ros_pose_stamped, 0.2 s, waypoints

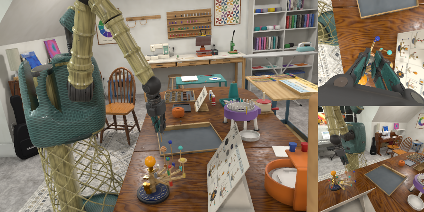R 423 -507 1053, 14 15 -98, 76 -65 1, 14. Base. Camera 132 -1646 1560, 24 92 -32, 96 -27 -8
pose: {position: {x: 0.4234, y: -0.5068, z: 1.0527}, orientation: {x: -0.904, y: -0.416, z: -0.096, w: 0.037}}
gripper: {position: 0.0140}
base: {forward: 0.0000, left: 0.0000, turn_left: 0.000}

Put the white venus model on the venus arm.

pose: {position: {x: 0.3829, y: -0.5640, z: 1.0179}, orientation: {x: -0.883, y: -0.459, z: -0.090, w: 0.042}}
gripper: {position: 0.0000}
base: {forward: 0.0001, left: 0.0000, turn_left: 0.000}
